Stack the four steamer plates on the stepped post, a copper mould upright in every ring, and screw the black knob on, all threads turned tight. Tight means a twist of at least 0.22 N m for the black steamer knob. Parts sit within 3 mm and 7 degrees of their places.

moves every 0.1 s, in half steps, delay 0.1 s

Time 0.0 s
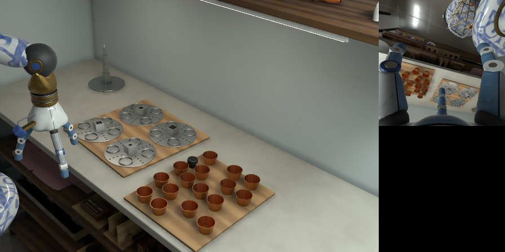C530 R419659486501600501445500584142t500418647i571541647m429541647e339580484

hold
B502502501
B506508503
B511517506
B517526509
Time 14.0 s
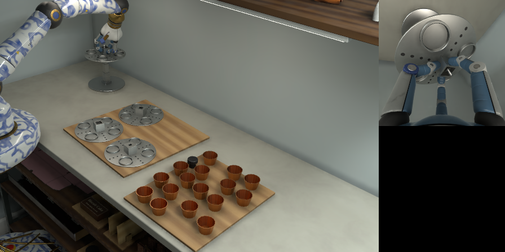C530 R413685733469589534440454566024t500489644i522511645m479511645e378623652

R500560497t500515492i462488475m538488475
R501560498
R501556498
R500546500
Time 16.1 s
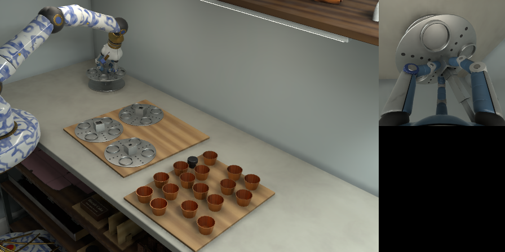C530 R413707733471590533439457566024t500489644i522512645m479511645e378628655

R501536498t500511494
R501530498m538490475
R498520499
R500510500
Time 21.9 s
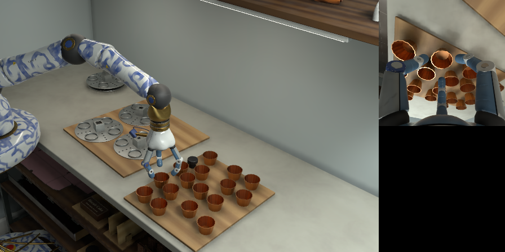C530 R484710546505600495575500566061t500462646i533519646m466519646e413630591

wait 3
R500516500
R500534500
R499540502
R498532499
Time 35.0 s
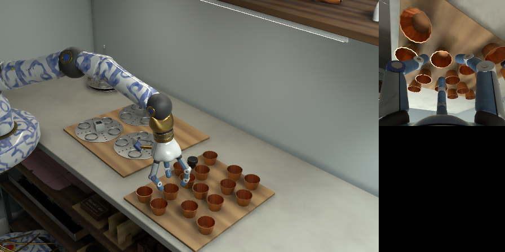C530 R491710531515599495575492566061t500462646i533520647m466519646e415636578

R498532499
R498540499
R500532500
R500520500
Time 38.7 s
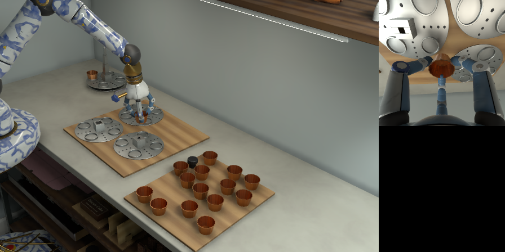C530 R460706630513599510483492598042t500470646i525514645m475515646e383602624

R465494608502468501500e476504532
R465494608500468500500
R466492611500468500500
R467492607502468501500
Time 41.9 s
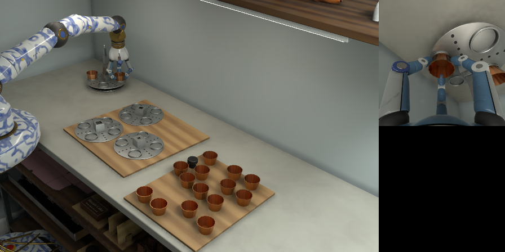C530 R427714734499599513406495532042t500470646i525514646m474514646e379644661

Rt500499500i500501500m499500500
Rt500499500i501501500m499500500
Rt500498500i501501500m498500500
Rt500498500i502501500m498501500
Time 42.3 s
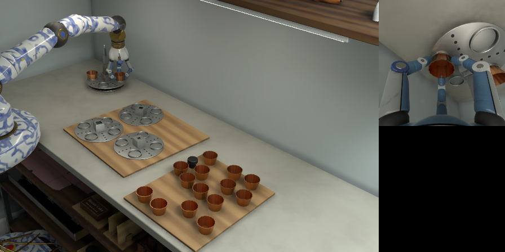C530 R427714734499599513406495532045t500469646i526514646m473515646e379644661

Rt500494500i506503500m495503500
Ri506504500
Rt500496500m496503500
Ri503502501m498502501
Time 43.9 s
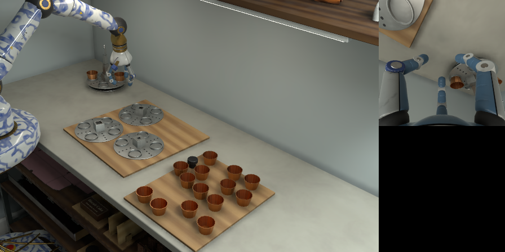C530 R436705698504599516426492567061t500461646i534519647m467519647e372611646

R527502388500534503500e500468466
R528502387500534503500e502474467
R529502390500536500500
R529500390500536500500
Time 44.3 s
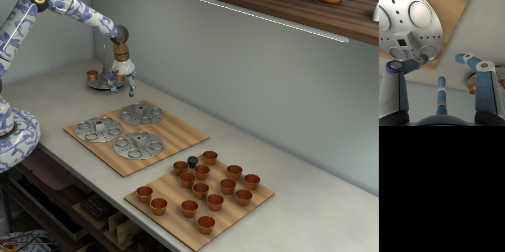C530 R442705675507599516445491583061t500461646i534519647m467519647e373604638

R529500390499536502500
R529502390500536503500
R529502390502536501500
R529500390500536500500
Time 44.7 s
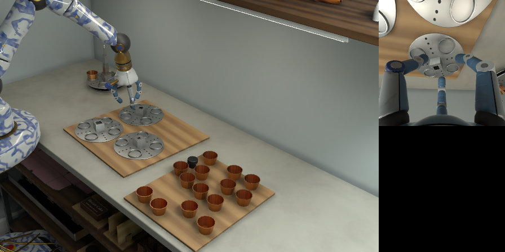C530 R448706652510598514469490595061t500461646i534519647m467519647e375600630

R529500390500536500500e516498475
R529500390500536500500e519500477
R527502391502534501500e524502473
R527502391500534503500
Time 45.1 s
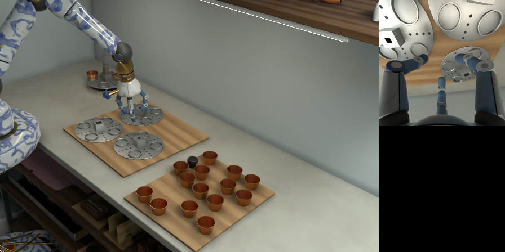C530 R453706631513598513491488599061t500461646i534519647m467519647e379599623

R529502390499536502500
R529500390500536500500
R527500388502536501500
R529502390502536501500
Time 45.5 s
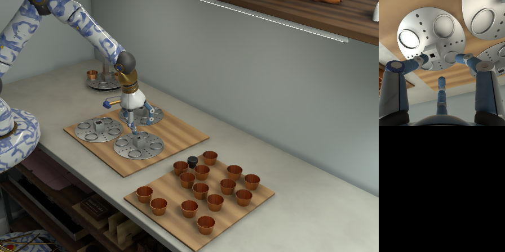C530 R459706608515598510517488598061t500461646i534519647m467519647e385600617

R530502388500536500500e538522471
R530502388500536500500e538526471
R529502390501536498500e540528465
R529502390501536498500
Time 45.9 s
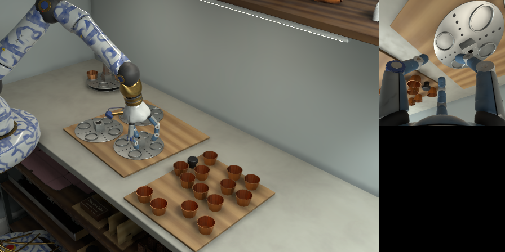C530 R466707582516599507545487588061t500461646i534519647m467519647e393605610

R529500390500536500500
R530500388500536500500
R529502390500536500500
R527502391501536498500
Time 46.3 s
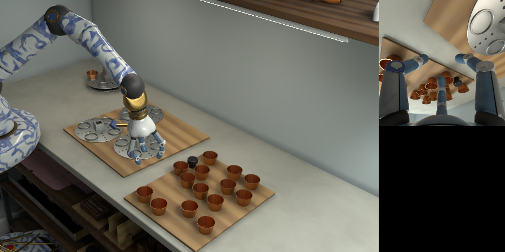C530 R472707558517599503566486574061t500461646i534519647m467519647e402612600

R527502391501536498500e535550442
R530502388501536498500e536558434
R531502389500534500500e530562425
R529502392501534498500e522564419
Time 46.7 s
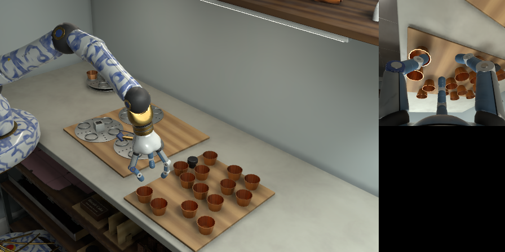C530 R478707535516599500583486554061t500461646i534519647m467519647e409623587

R525502402501532498500
R519508427501524498500
R513514455500514497500
R507512483500506497500
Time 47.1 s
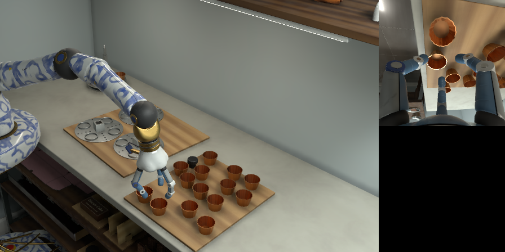C530 R482708517515599498592486536061t500461646i534519647m467519647e413636571

R502504497
hold
hold
R500516500
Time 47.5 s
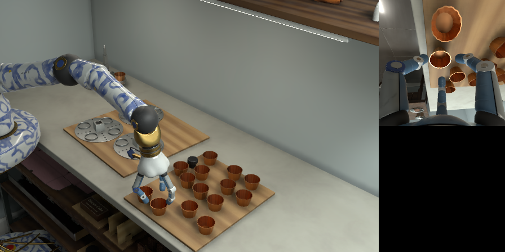C530 R483710513516599497594485532061t500461646i534519647m467519647e413638568

R500534497
R500540497
R498532499
R497518500
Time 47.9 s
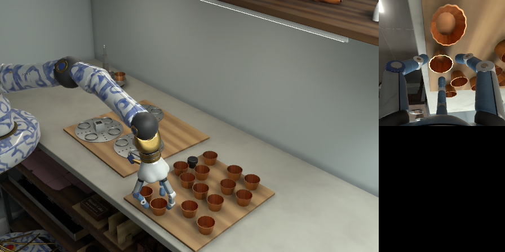C530 R483714513516599498594485532061t500461646i534519647m467519647e414640568

hold
hold
hold
Rt500505501i495497500m505497500
Rt500510501i490494500m510494500
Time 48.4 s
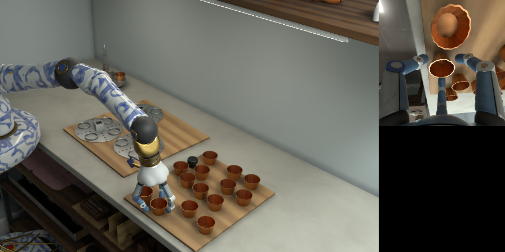C530 R483718513516599497594485532061t500461646i534519647m467519647e414641568

Rt500512500i489494500m511494500
Rt500506500i495497500m505497500
Rt500504498i495497497m505497497
Rt500507497i489494495m511494495
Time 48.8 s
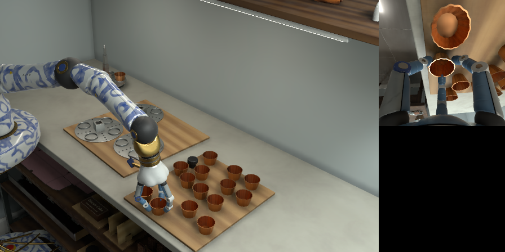C530 R483718513516599497594485532045t500470647i527515648m474515648e414641568

Rt500511495i485492493m514492493
Rt500510496i486492495m513493495
R500488500
R500466500
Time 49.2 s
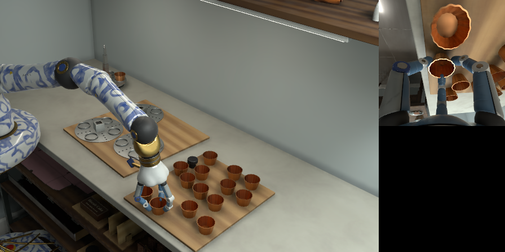C530 R483718513516599497594485532042t500471646i526515646m475514646e414641568

R498442513
R492428539
R484440570
R478472595e490438595
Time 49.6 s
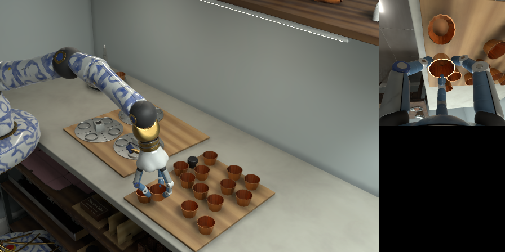C530 R482706518517599497593485532042t500471646i526514646m475514646e412634572

R476498611
R474508617
R473510614
R474512610
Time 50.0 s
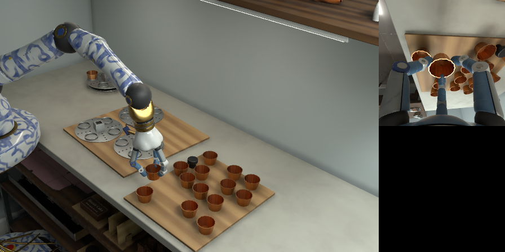C530 R477705541517598497593484532042t500471646i526514646m475514646e409621592

R479520586
R488532551
R497530518500500503500
R499518504
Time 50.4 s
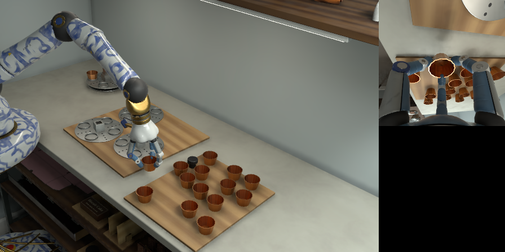C530 R474709555517599497594485532042t500471646i526514646m475514646e405616604

hold
hold
hold
R500494500
R500480500e501486506
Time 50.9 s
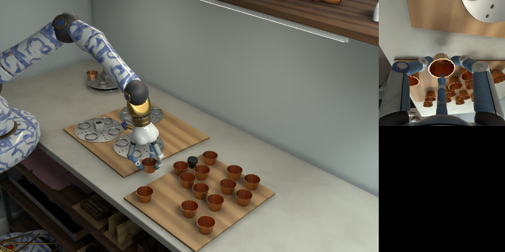C530 R474711556516599497594486532042t500471646i526514646m475514646e405617604

R500464500e501470506
R500458500e500460503
R500462500e500460500
R500474500e500472500
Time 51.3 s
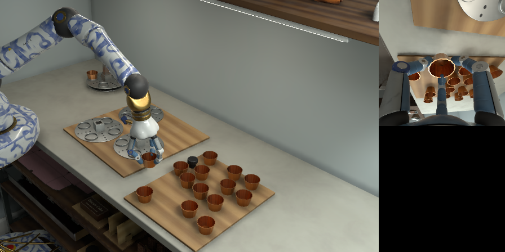C530 R474705556516599497594486532042t500471646i526514646m475514646e405612605

hold
hold
hold
hold
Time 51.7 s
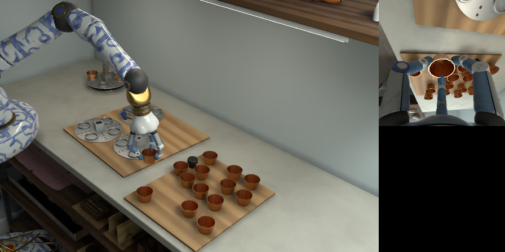C530 R474702556516599497594486532042t500471646i526514646m475514646e406609604

B500501500
B500506500
B500517500
B501530500
B501541499
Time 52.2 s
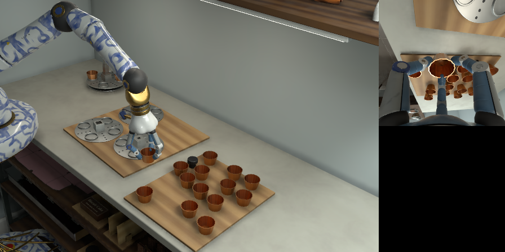C530 R472702557516599498594486532042t500471646i526514646m475514646e403609607

B501547499
B500549499
B500547499
Rm513494496 B500542499
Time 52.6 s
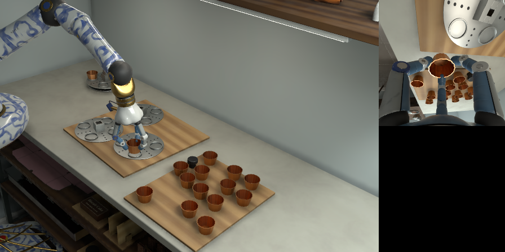C530 R459702571516599497594486532042t500471646i526514646m475514646e391609620

Ri486493494 B501533500
B501520500
hold
hold
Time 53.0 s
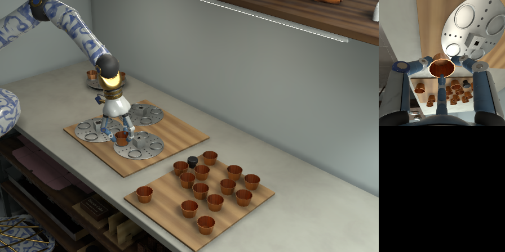C530 R449702580516599497594486532042t500471646i526515646m475514646e381609630

hold
hold
R494488518
R486480539
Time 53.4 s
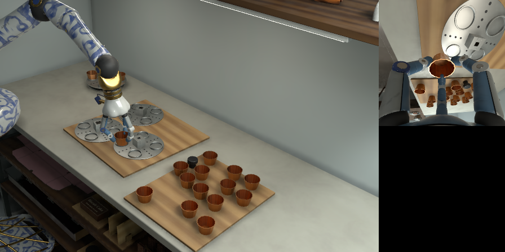C530 R449702581516599497594486532042t500471646i525515646m475514646e381609630

R476478571
R468482595
R466482609
R465482610e444472568
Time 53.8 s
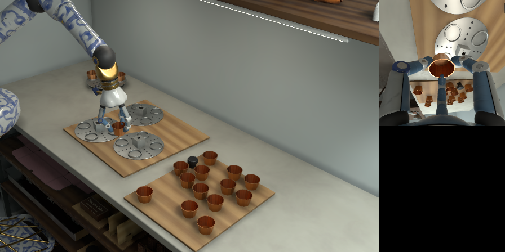C530 R445698594516599497594485532042t500471646i525515646m475514646e374602638

R463484612e443476565
R462484613e441478561
R465484610
R465484610
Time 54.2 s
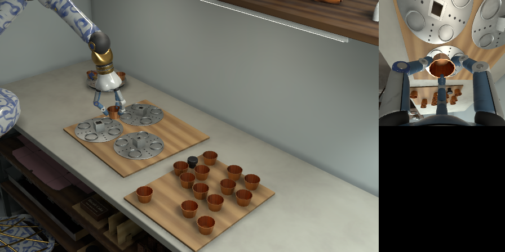C530 R437695617516599497594485532042t500471646i525515646m475514646e362597651

R465486610
R463484609
R464484612e441498544
R465484610e444504543
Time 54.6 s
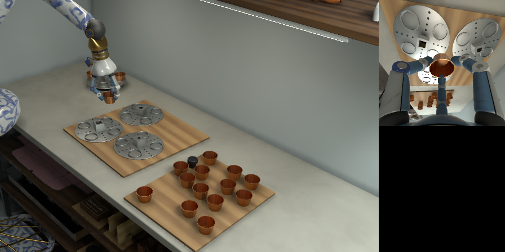C530 R430692637516599497594486532042t500471646i525515646m475514646e349593661

R465486610e446504540
R464484607e450504535
R465484610
R465484610
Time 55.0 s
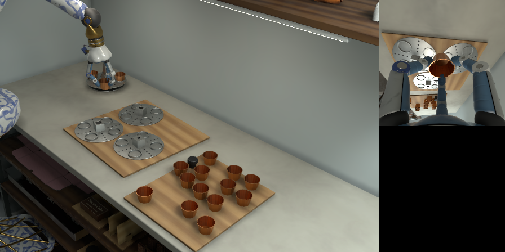C530 R422688663516599497594486532042t500471646i525515646m475514646e338594670

R466486609
R465486610
R463486609e465522531
R463484609e468526531
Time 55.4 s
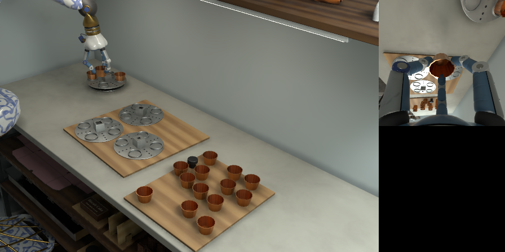C530 R415685686515599497594486532042t500471646i525515646m475514646e329597676

R465484610e474528528
R466486609e483528527
R466486609e487530528
R464486612
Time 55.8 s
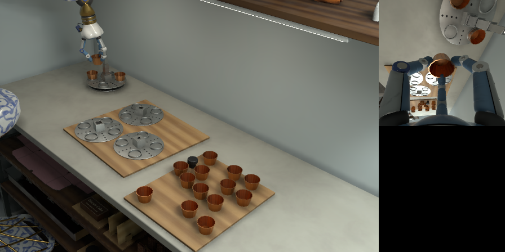C530 R408682706515599497594486532042t500471646i525515646m475514646e324603682

R465484610
R465486610
R467490610
R476498608
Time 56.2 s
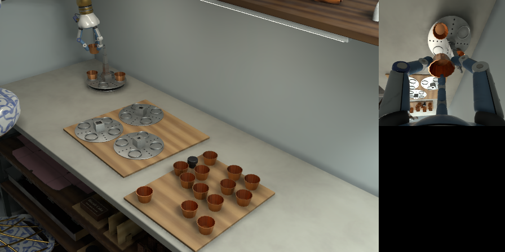C530 R399679732515599497594487532042t500471646i525515646m475514646e324610688

R503530588
R533562563
R558584532t500509497i486493495m514494495
R567590506
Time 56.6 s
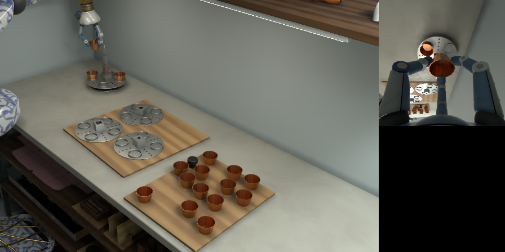C530 R399684751515599496594487532042t500471646i525515646m475514646e336626692

R559590493
R544586494
R525570496
R511552498
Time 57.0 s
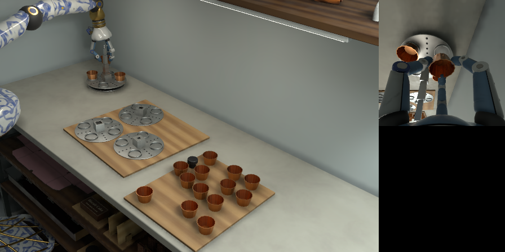C530 R410703752515599497594487532042t500471646i525515646m475515646e348640692

R503526500
R503508500
hold
hold
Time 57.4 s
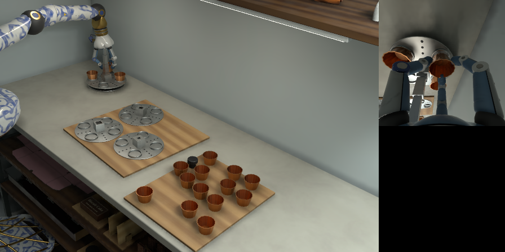C530 R411710751515599497594487532042t500471646i525515646m475515646e348643692

hold
hold
R501508498
R501518498
R501522498
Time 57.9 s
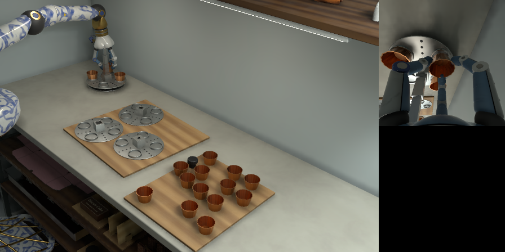C530 R412711751515599498594487532042t500471646i525515646m475515646e349643692

R500518500
R500510500
hold
hold
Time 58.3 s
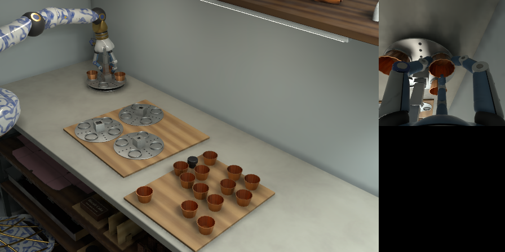C530 R412714751515599498594487532042t500471646i525515646m475515646e349645692

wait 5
Rt500504499i493497498m507497498
Rt500501500i499500500m501500500
Rt500499500i501500500m499500500
Rt500498500i501501500m499501500
Rt500498500i501501500m498501500
Rt500497500i502501500m498501500
Rt500494500i505503500m494504500
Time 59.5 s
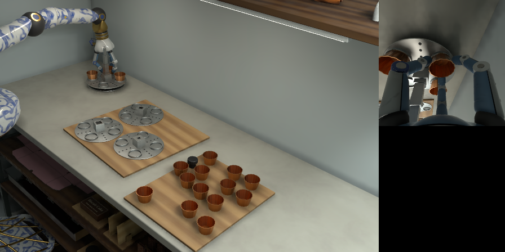C530 R412714751515599498594487532047t500469646i528516647m472516647e348645692

Rt500494500i505503500m495503500
hold
Ri502501500
R500486497t500499500
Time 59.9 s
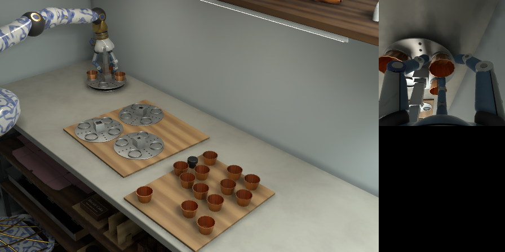C530 R412714751515599498594487532059t500462646i532519647m467519647e348645692

R500464497e493488503
R484440501e479470505
R462422505
R438412507
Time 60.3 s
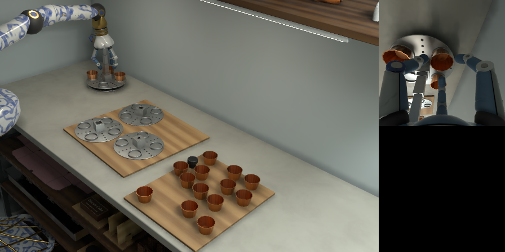C530 R411709751515599498594486532061t500461646i533519647m467519647e346641693

R423416508
R415422508
R412420505
R432430481499504502500
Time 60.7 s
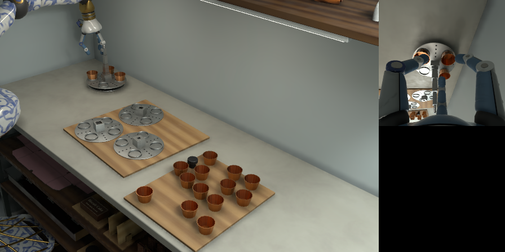C530 R398692753515599498594486532061t500461646i533519647m467519647e332627694

R465448443499506502500e434434479
R505470412499510502500e452440475
R534494401499510502500e480454476
R554510398499510502500e501466478
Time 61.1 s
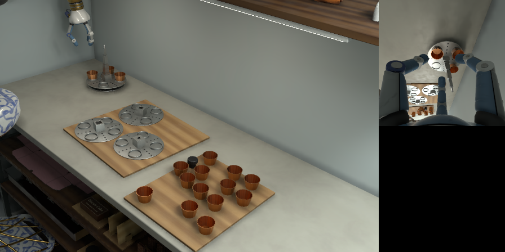C530 R388679743514599498595487528061t500461646i533519647m467519647e318613690

R558516399500510500500e511474481
R558516399500510500500e518476481
R559516397500510500500e527480483
R560516400499510502500e532484483
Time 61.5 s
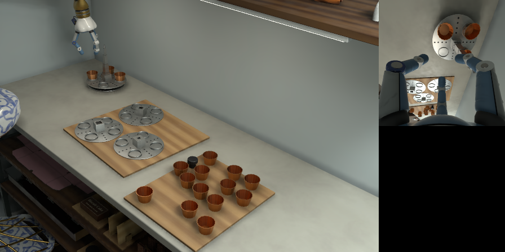C530 R399682722514599498597487521061t500461646i533519647m467519647e320606685

R557516401499510502500e537488483
R557514401500510500500e540488482
R557516401500510500500e543492482
R558516399502510501500e548494481
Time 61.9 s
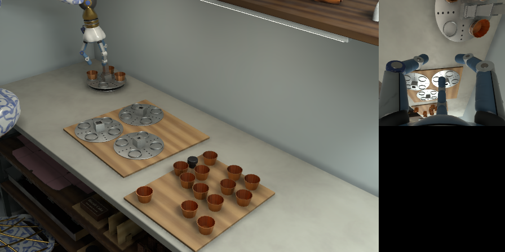C530 R411686702512599498598488514061t500461646i533519647m467519647e328603682

R557516401502510501500e551498480
R557514401500510500500e554500480
R558516399500510500500e559504476
R558516399500510500500e562508473
